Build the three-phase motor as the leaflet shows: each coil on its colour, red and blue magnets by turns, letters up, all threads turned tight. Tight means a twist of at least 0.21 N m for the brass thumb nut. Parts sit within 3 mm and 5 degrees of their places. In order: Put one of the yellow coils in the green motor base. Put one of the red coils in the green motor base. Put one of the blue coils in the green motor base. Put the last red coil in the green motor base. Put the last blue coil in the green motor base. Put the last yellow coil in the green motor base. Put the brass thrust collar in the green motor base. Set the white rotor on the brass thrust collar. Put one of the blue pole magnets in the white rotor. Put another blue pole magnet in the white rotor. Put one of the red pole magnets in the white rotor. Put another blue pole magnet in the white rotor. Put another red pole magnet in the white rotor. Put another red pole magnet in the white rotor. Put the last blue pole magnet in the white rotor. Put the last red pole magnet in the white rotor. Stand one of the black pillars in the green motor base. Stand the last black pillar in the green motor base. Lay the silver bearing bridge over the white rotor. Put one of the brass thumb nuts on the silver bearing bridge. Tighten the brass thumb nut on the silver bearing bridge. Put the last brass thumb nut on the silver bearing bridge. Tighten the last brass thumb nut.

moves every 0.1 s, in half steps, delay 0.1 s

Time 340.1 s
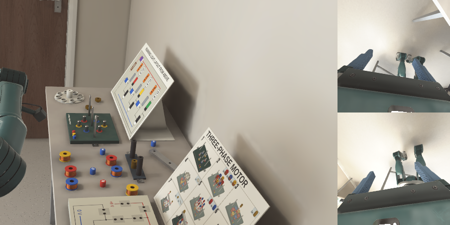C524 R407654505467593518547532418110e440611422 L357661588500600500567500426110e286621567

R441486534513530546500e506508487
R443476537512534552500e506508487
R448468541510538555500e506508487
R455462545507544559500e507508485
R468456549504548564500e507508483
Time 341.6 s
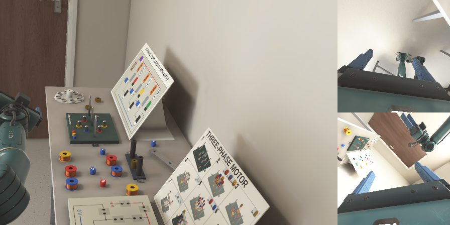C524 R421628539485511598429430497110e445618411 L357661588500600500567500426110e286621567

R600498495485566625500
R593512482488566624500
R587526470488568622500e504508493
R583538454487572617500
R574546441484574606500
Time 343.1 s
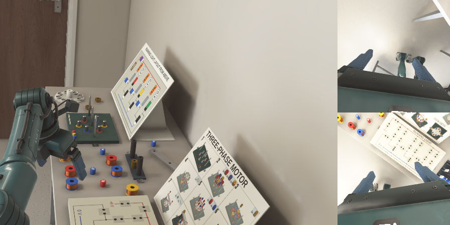C524 R455653489521593529586497449110e447624402 L357661588500600500567500426110e286621567

R478502435477532527500e500504494
R480500442478526523500e500504494
R480498448480522519500e501502496
R482494455483518516500e501502496
R486494462486516512500
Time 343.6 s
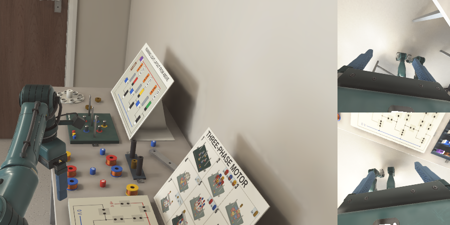C524 R449653474505600508571502430110e447625400 L357660588500600500567500426110e286621567

R490496472487512509500
R494496479490508505500
R495498488494504505500
hold
hold
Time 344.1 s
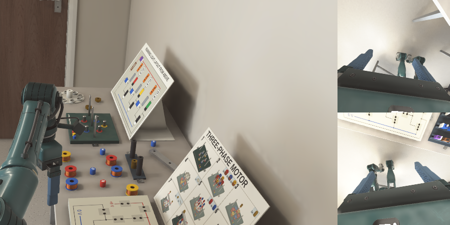C524 R448652469500600500566500425110e447625399 L357661588500600500567500426110e286621567

R500500500
R500494500 L500494500
R500480500e501484502 L500480500e500482500
R500464500e501466502 L500462500e500464500
R500452500e499454502 L500452500e500454500
R500448500e499454502 L500450500e502454499
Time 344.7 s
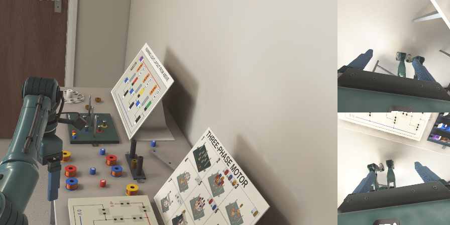C524 R448646469500600500567500425110e447619400 L357655588500600500567500426110e286614567

R500452500e499456502 L500454500e501456498
R500460500e500460500 L500458500e500460500
R500462500e500460500 L500460500e500460500
R500468500e501462498 L500468500e498462501
R500482500e503474497 L500484500e498474501
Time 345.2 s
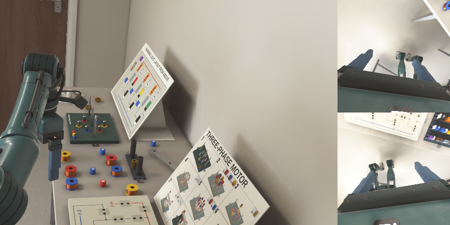C524 R448634469500600500567500425110e447608400 L357643588500600500567500426110e286603566

R500496500
hold
R500500500
hold
hold
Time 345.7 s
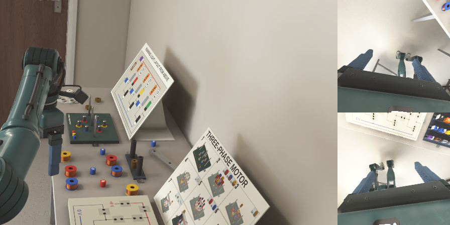C524 R448633469500600500567500425110e447607400 L357642588500600500567500426110e286602567

B500501500
B501502499
B503504498
B504507498
B505509497
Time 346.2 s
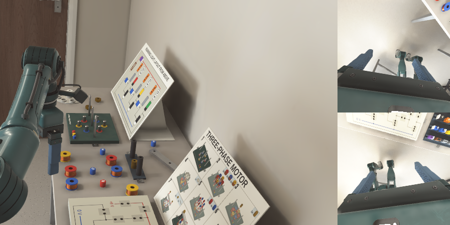C524 R447633471500600500566500425110e446607401 L357642590500600500566500425110e286602569

B506511496
B508513495
B509515495
B510516494
B511518493
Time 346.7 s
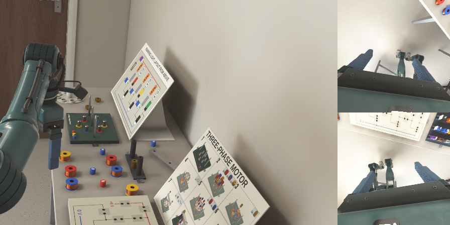C524 R446633477500600500565500424110e444607407 L358642598500600500565500424110e287602578

B512520493
B513522492
B514524492
B515526491
B516527490
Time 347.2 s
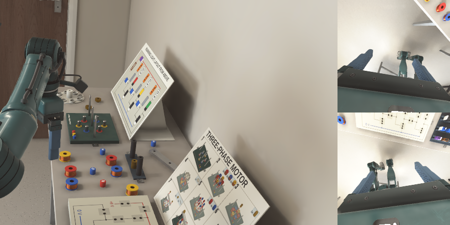C524 R444633487500600500563500422110e440607418 L360642611500600500563500422110e288602593

B517528489
B518530489
B519532489
B519533489
B520533488
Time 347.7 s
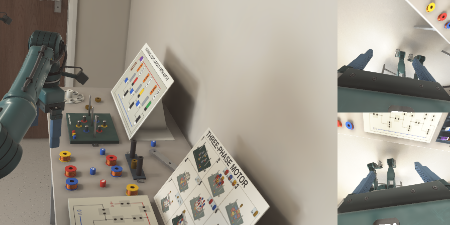C524 R442633501500600500559500420110e435607432 L363642628500600500560500420110e290602613

B521534487
B522536487
B522537487
B523538487
B523539486
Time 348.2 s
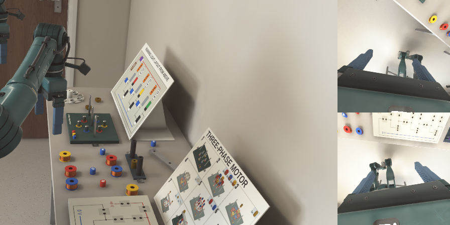C524 R441633518500600500555500417110e431607449 L368642648500600500556500417110e295602637

B524539485
B524540485
B524540486
B524541486
B525541485
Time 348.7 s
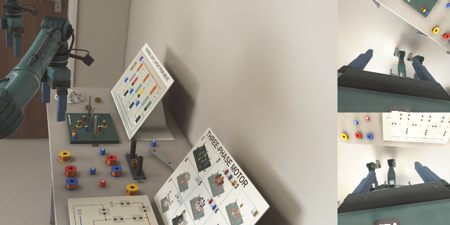C524 R440633536500600500551500414110e426607468 L374642671500600500551500414110e301602663

B525541485
B525541485
B525541485
B524541485
B524541485
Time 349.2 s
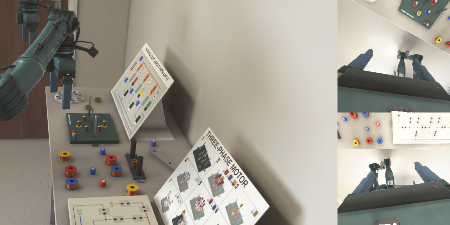C524 R441633555500600500546500411110e423607488 L382642693500600500546500411110e308602690

B524540486
B524540486
B524539486
B524539486
B523538486
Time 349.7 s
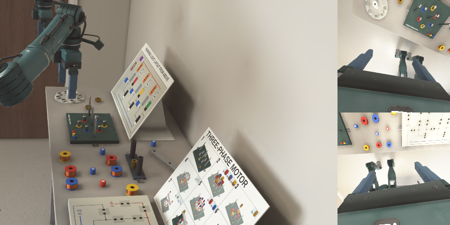C524 R442633574500600500541500409110e421607508 L391642715500600500541500409110e317602715

B522537487
B522536487
B521535487
B520534487
B519533488
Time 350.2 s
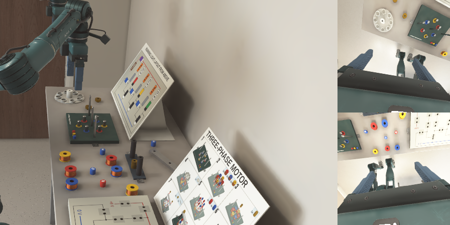C524 R444633590500600500537500407110e419607525 L400642734500600500537500407110e326602738

B519532489
B518530489
B517529490
B516527490
B516526491
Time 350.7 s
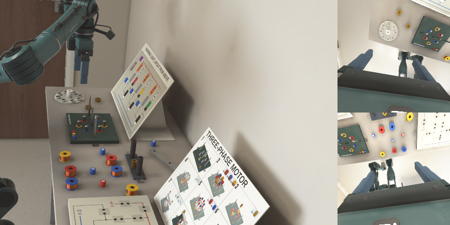C524 R446633604500600500533500406110e419607540 L408642749500600500533500406110e334602756

B515524491
B513522492
B512520493
B511519494
B510517494
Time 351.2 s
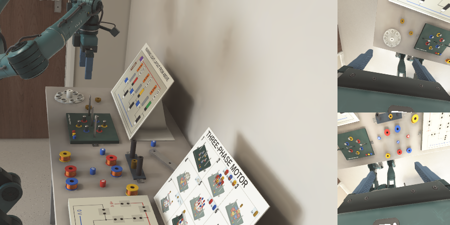C524 R448633614500600500530500405110e419607551 L414642760500600500530500405110e341602769

B509515494
B507513495
B506511496
B505509497
B504507498
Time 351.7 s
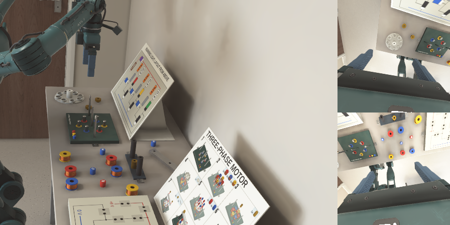C524 R449633620500600500528500404110e419607557 L418642766500600500529500404110e345602776

B503505498
hold
hold
hold
hold
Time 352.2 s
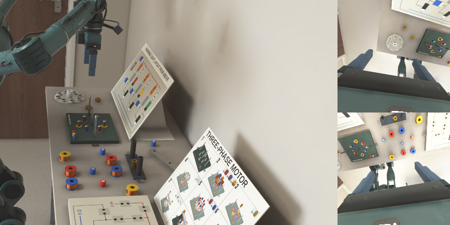C524 R450633621500600500528500404110e419607558 L419642767500600500528500404110e345602778

hold
R498512501500500500460e495496496
R494528500500500500460e489496488
R485554502500500500460e491510483
R480576502500500500460e494526477
R476592503502500501466e499536477
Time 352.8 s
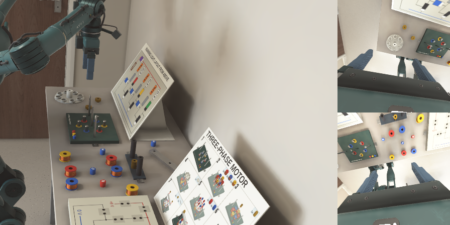C524 R447641621500600500528500404085e418609555 L419642767500600500528500404110e345602778

R476596503e499536477
R474600503e499536481
R474602505
R474600505500502500500
R474600503
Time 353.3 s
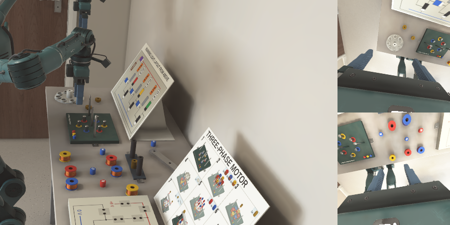C524 R441668622500600500528500404056e418619550 L419642767500600500528500404110e345602778

R474600503
R474600503
R475598505502500499500
R478592504
R485580502
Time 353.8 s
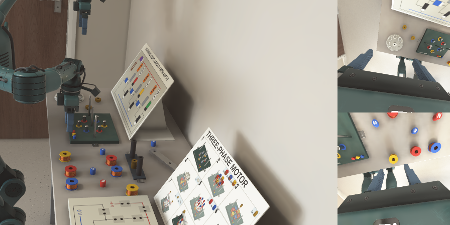C524 R435695623500600501527501404056e421629549 L419642767500600500528500404110e345602778

R491566502
R498546501
R498528499
R500512500
hold
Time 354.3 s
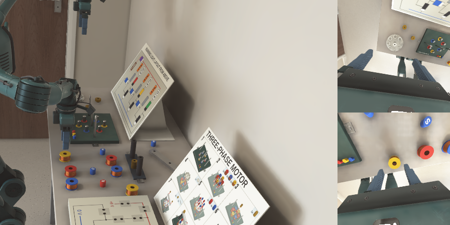C524 R433709623500600501527501404056e422633551 L419642767500600500528500404110e345602778

hold
hold
R501510498e501498502
R503524497e503502503
R505536497500502500500
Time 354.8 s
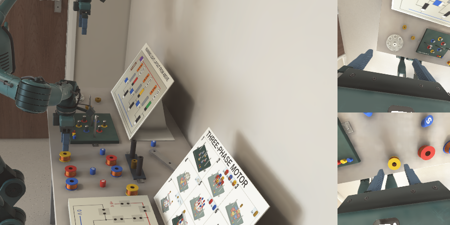C524 R433711623501600501527501404056e423633551 L419642767500600500528500404110e345602778

R503542497
R501536498
R500522500
R500510500
R500504500
